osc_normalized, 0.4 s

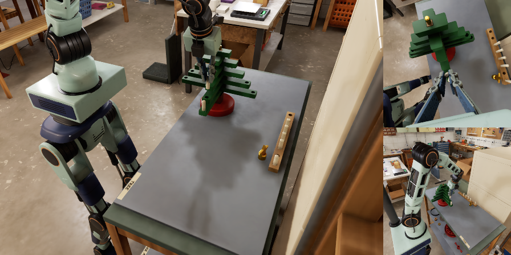R 437 171 225, 0 31 -95, 100 2 1, 12. Base. Camera 750 -615 707, -33 69 -64, 91 42 -1

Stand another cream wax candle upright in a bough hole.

[-0.015, -0.007, -0.021, 0.001, -0.001, 0.014, 0.88, 0.000, 0.000, 0.000]
